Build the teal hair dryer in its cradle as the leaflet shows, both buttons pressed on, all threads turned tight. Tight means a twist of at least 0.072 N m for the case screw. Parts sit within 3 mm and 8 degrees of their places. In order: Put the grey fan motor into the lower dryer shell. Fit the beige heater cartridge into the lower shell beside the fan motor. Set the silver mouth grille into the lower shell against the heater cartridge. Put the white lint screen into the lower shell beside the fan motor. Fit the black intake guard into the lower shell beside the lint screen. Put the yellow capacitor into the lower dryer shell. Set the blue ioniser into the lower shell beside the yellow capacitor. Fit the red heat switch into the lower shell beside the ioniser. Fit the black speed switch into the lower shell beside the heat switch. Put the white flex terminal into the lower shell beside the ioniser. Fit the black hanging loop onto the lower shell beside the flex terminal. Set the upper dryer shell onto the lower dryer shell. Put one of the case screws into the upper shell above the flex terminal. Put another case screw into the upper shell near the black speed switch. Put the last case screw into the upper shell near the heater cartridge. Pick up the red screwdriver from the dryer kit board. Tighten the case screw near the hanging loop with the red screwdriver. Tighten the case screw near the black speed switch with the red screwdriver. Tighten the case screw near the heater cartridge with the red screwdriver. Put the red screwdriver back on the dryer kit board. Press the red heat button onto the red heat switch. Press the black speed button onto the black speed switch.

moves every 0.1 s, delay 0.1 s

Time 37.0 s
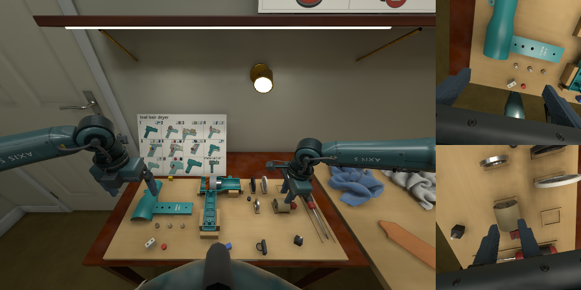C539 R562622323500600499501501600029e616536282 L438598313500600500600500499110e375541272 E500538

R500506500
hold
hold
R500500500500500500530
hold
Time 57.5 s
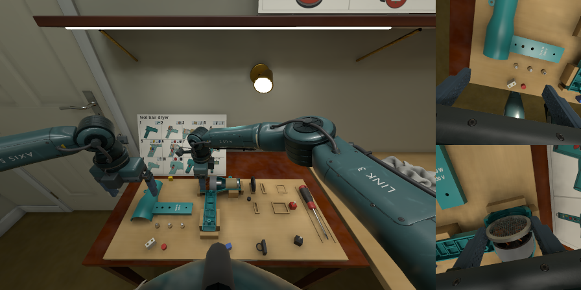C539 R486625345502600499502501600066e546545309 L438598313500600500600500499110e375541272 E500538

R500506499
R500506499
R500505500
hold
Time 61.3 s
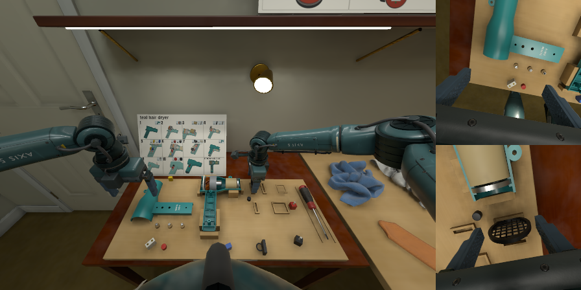C539 R537629346501600500501500600079e589541303 L438598313500600500600500499110e375541272 E500538

hold
hold
hold
R500500500500500500460
R500500500500500500460
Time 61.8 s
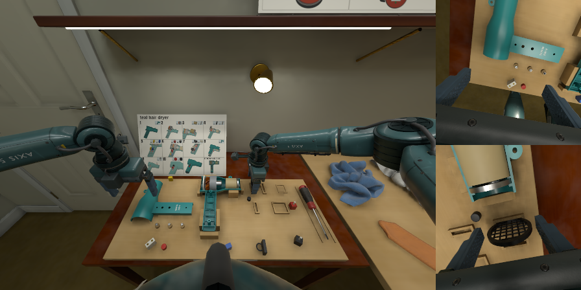C539 R537630346501600500501500600079e589542303 L438598313500600500600500499110e375541272 E500538

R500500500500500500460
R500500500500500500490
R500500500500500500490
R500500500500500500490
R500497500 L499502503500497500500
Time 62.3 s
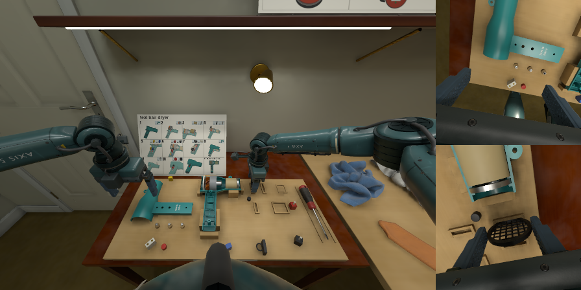C539 R537630346501600500501500600066e589542303 L438598313500600500600500499110e375541272 E500538

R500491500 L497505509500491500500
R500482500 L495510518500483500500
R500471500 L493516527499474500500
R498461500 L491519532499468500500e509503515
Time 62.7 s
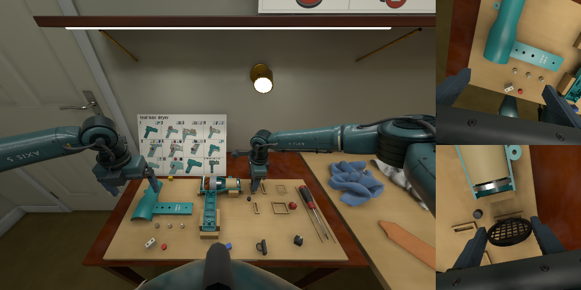C539 R537625346501600500501500600066e591538302 L436602319500600500598500518110e376542275 E500538

R497455500 L490520534500466500500
R486461499e494478500 L490519535500465500500
R468475499e477484508 L490521535500465500500
R455488499 L490521535500465500500
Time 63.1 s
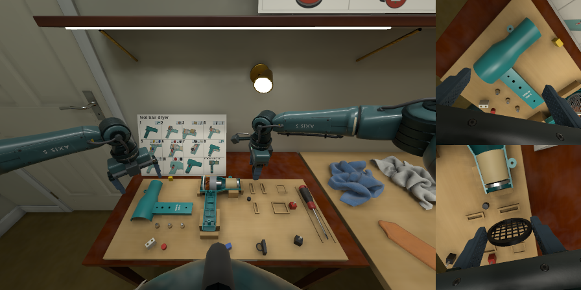C539 R535609346501600500501500600066e590531301 L433609332500600499580501560110e380544280 E500538

R451496500 L490521536500465500500
R450499499 L491520536500465501500
R450501499 L491520535501465501500
R450500499500500501500 L491520531501468500500
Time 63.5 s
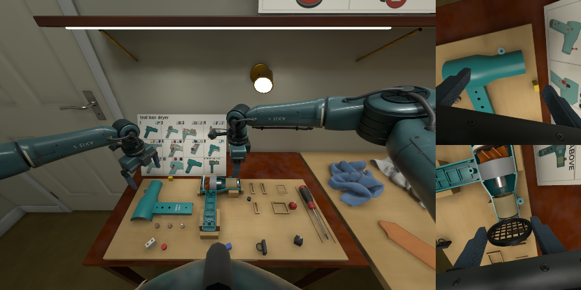C539 R514605346501600500501500600066e574530307 L428619347500600498538502592110e387548288 E500538

R450500499 L493520525501473500500
R450502499 L496517516501481500500
R451506499 L498513507500491500500
R460515499 L499508502500497500500
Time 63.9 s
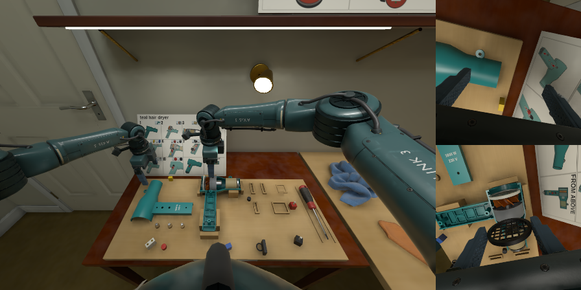C539 R492606345501600499501501600066e555533309 L426627358500600499499501600110e394553293 E500538

R477527500 L500504500
R491530501 L500501500
R498523501
R500516500
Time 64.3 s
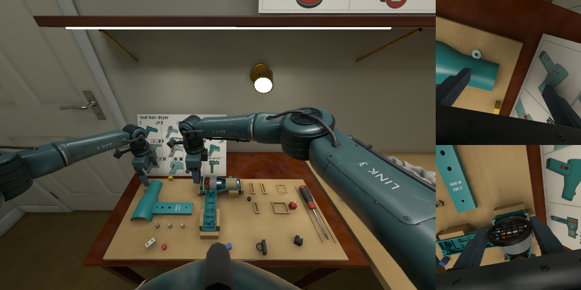C539 R480615345501600499501501600066e542541308 L425630359500600498496502600110e395554294 E500538

R501512500500501500500
R501509500
hold
hold
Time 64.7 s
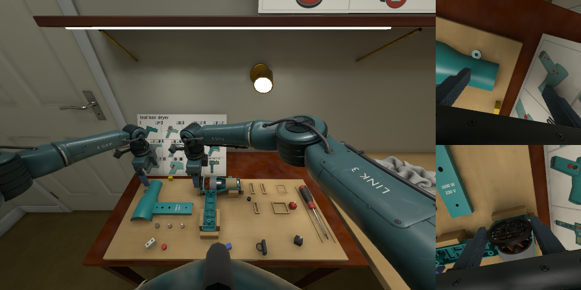C539 R480621345501600499502501600066e541544308 L425630359500600499496501600110e395554294 E500538

hold
R503501500 L500500500500500500460
R507504500 L500500500500500500460
R506506501 L500500500500500500460
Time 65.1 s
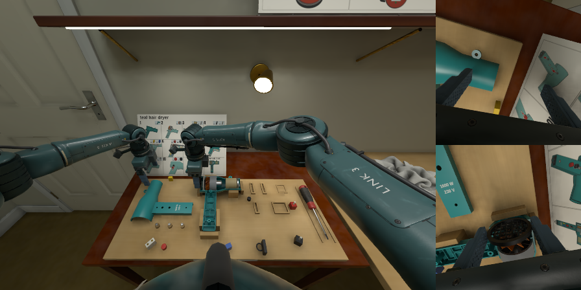C539 R481622345501600500502500600066e542544308 L425630359500600499496501600101e395554294 E500538

R503508500 L500500500500500500460
R501508500 L500500500500500500460
R501506500 L500500500500500500460
R500505500 L500500500500500500460
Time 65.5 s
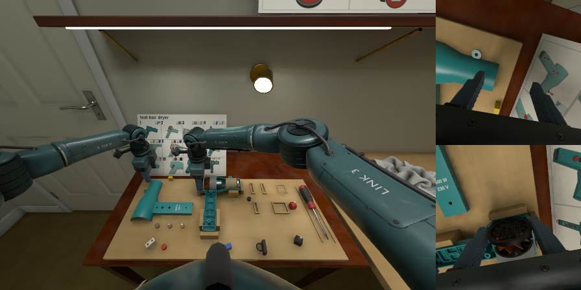C539 R483625345501600499502501600066e543546309 L425630359500600499496501600065e395554294 E500538

R500506500 L500500500500500500462
R500506500
R500505500
hold
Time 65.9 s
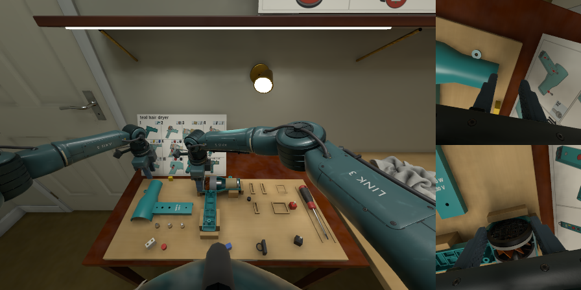C539 R483627345501600499502501600066e543547308 L425630359500600499496501600029e395554294 E500538

hold
hold
R500501500500500500510
R500501500500500500505
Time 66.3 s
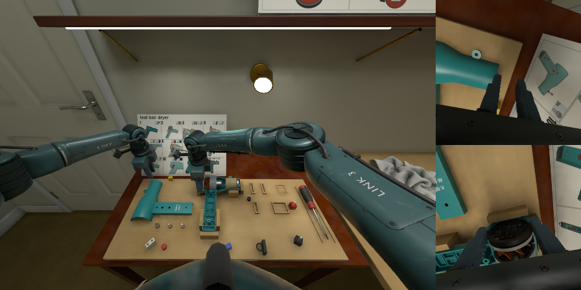C539 R483628345501600500502500600067e543548308 L425630359500600499496501600023e395554294 E500538

R500500500
hold
hold
hold
R500496500
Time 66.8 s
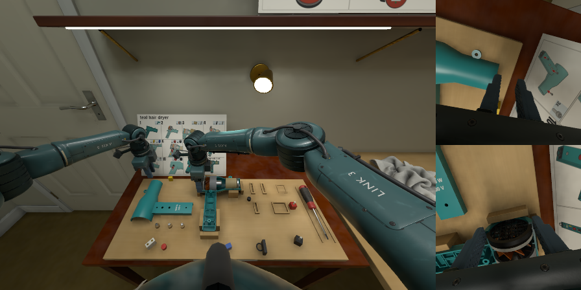C539 R483628345501600500502500600071e543548308 L425630359500600499496501600023e395554294 E500538

R500489500
R502479497500502500500 L505498500
R506469493500506500500e512475503 L514494500e502499501
R515471484500512500500 L528491500e510494509
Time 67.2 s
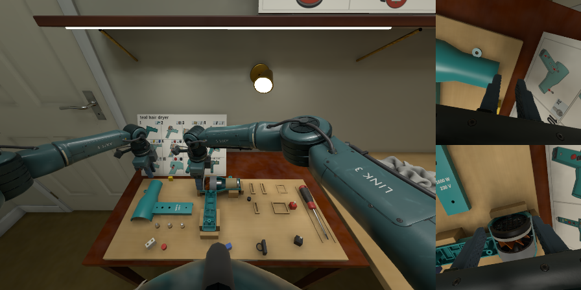C539 R483621344501600500504500600071e544544309 L427629359500600499496501600023e395554294 E500538

R527483472500518500500 L541491500
R535494464499521500500 L542494500
R537500461499523500500 L530503499
R536501460500523500500 L516508500
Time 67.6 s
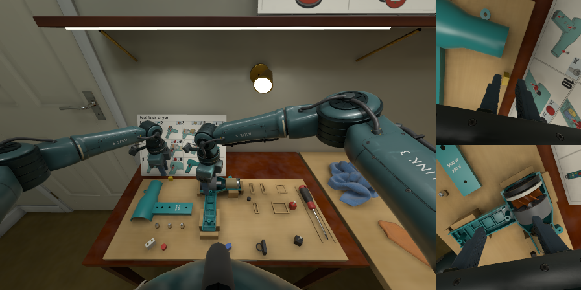C539 R495615332500600500531500595071e559533309 L443626358499600499496501600023e401552298 E500538

R536501460500523500500 L506511500
R537501460499523500500 L501509500
R536501461499523500500
R536501461499523499500
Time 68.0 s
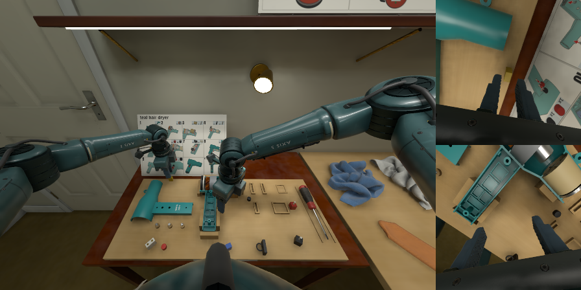C539 R513615312500600500565500576071e579525304 L445630358500600499496501600023e404554300 E500538

R537501460499523499500 L500500500
R536502461500523500500
R536506461500523500500
R529515469499520500500
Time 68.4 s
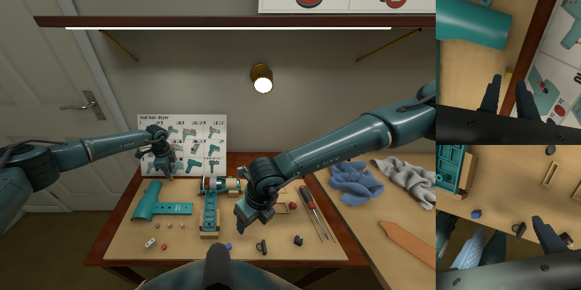C539 R529616295500600500587500549071e594523298 L445630358500600499496501600023e404554300 E500538

R517526482499514500500e514525497
R508529492499508499500e507531502
R503522497e500520504
R500512500e498509503
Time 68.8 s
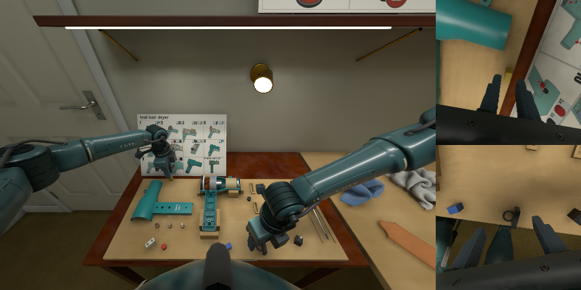C539 R534625289500600499593500536071e598532297 L445630358500600499496501600023e404554300 E500538

hold
R500501500
hold
hold
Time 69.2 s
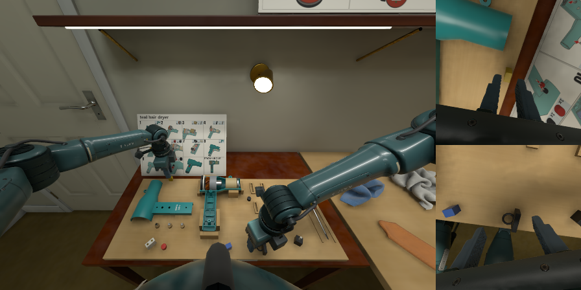C539 R533627289501600499593500536071e598534298 L445630358500600499496501600023e404554300 E500538

R500500500500500500460 L500508500
R500500500500500500460 L500515499500501501500
R500500500500500500464 L500515499
L500510500
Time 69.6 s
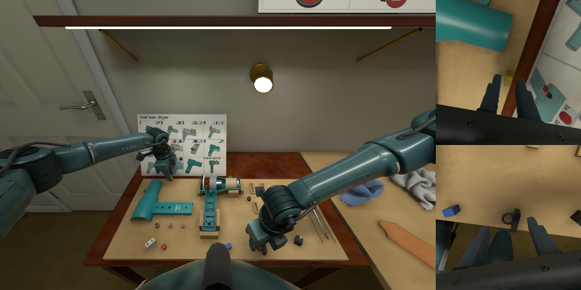C539 R533627289501600499593500536052e598534298 L446634358499600499497501600023e404556300 E500538

L500506500
hold
L500500500
hold
L500500500500500500477
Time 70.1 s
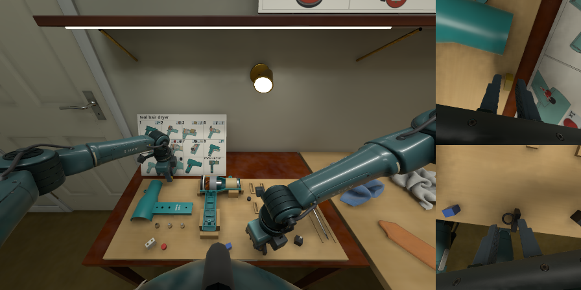C539 R533627289501600499593500536030e598534298 L445636358499600499497501600023e405557300 E500538

hold
hold
hold
L500499500
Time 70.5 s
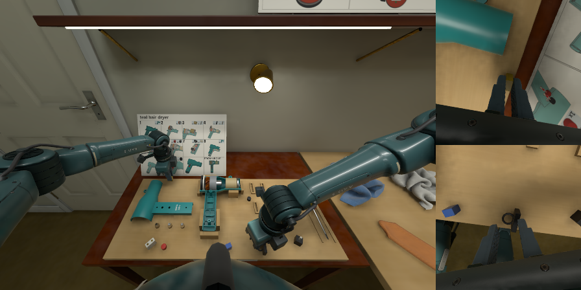C539 R533627289501600499593500536030e598534298 L445636358499600499497501600010e405557300 E500538

L500494500
L500487500
L500477500
L502468498500503500500
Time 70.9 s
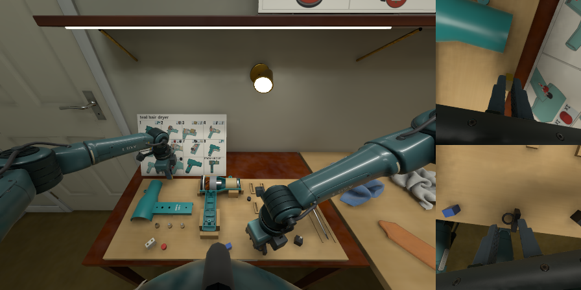C539 R533627289501600499593500536030e598534298 L446632358499600499497501600010e404556300 E500538

L512468488500516500500
L523474477500529500500
L530485470500535500500
L535493467499536500500
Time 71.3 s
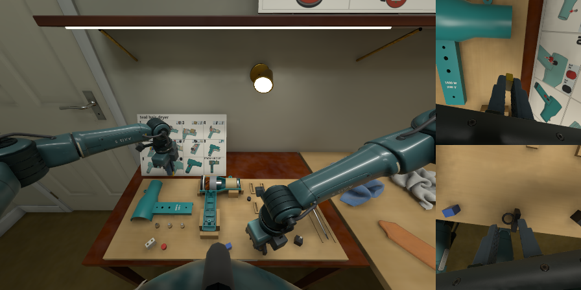C539 R533627289501600499593500536030e598534298 L452620351499600500527500596010e401550299 E500538

L536497466499535500500
L536497466499535500500
L536497466499535500500e511495507
L536497466500535500500
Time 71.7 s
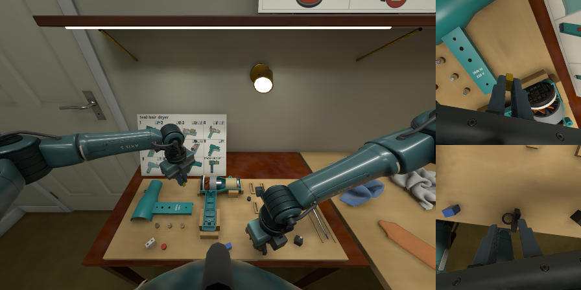C539 R533627289501600499593500536030e598534298 L468618336499600499573501569010e403549300 E500538

L536497466500535500500
L535497467499535500500
L533499469499532500500
L529502473500528500500
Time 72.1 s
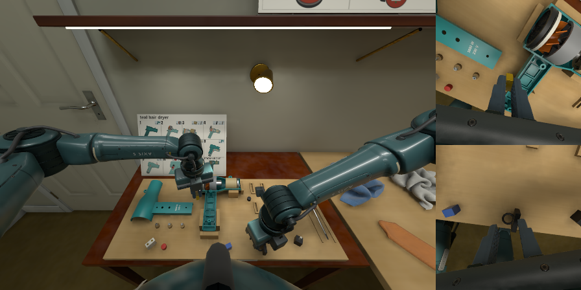C539 R533627289501600499593500536030e598534298 L483616322499600500598502522010e411547304 E500538

L518506482500519499500
L508510492499509499500
L503511498
L501510500500501500500
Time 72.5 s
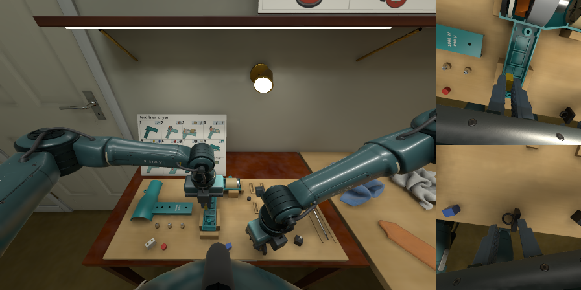C539 R534627289501600499593500536030e598534298 L490620315499600499600501498010e417550306 E500538

L500506500
hold
hold
hold
L500506501500499500500
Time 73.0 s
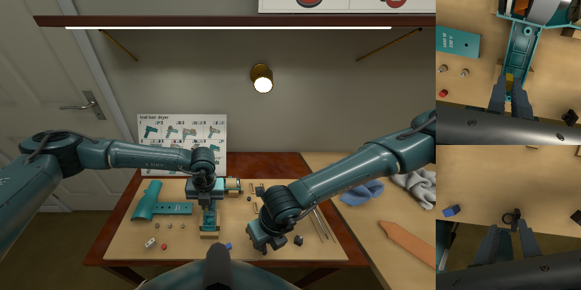C539 R533627289501600499593500536030e598534298 L490622315499600499600501497010e417551306 E500538

L500511501
L500512500
L500511500
L500509500
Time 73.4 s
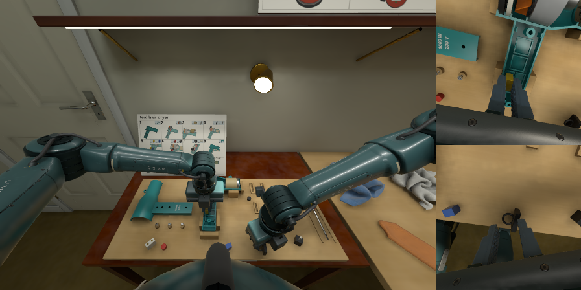C539 R533627289501600499593500536030e598534298 L490626315499600499600501498010e418553306 E500538

L500507500
hold
L500501500
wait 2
L500501500500500500510
